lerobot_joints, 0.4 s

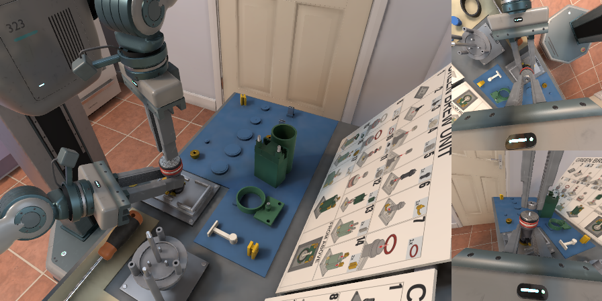R joints 56 64 -80 137 -139 18 25, 485 -80 55, 39 86 -34, 91 -42 0, 29. L joints 117 6 -105 104 -66 73 157, 486 -79 134, 0 0 -100, -91 41 0, 18. Torso joints 621. Camera 808 -386 538, -38 61 -70, 87 49 -4
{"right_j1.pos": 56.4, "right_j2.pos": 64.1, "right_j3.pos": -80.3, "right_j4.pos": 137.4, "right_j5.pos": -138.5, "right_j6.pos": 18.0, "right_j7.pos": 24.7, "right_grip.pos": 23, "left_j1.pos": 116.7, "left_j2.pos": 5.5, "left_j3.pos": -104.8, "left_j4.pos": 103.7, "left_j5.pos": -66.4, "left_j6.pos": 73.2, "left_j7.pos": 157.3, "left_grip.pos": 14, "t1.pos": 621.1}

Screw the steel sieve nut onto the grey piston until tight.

{"right_j1.pos": 56.5, "right_j2.pos": 64.1, "right_j3.pos": -80.3, "right_j4.pos": 137.4, "right_j5.pos": -138.5, "right_j6.pos": 17.9, "right_j7.pos": 24.7, "right_grip.pos": 15, "left_j1.pos": 116.1, "left_j2.pos": 5.4, "left_j3.pos": -105.4, "left_j4.pos": 104.0, "left_j5.pos": -67.1, "left_j6.pos": 72.6, "left_j7.pos": 157.6, "left_grip.pos": 7, "t1.pos": 621.1}
